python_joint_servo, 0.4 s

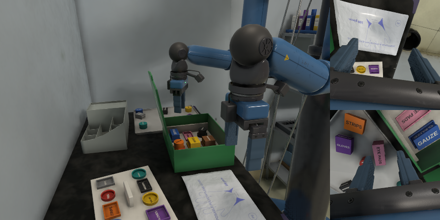R joints -9 -6 109 0 -103 37, 397 -168 99, 1 0 -100, 47 88 0, 44. L joints 17 -8 123 0 -113 -17, 361 301 160, 2 1 -100, 0 100 1, 94. Torso joints 744. Base. Camera 581 717 432, -13 -93 -35, -99 16 -5
right.servo_j([-0.152, -0.099, 1.899, -0.006, -1.791, 0.645])
right.gripper.move(0.044)
left.servo_j([0.292, -0.144, 2.139, -0.003, -1.976, -0.294])
left.gripper.move(0.094)
torso.move(0.744)
base.move(0.000, 0.000, 0.000)

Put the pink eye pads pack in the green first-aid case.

right.servo_j([-0.104, -0.120, 1.821, -0.006, -1.695, 0.672])
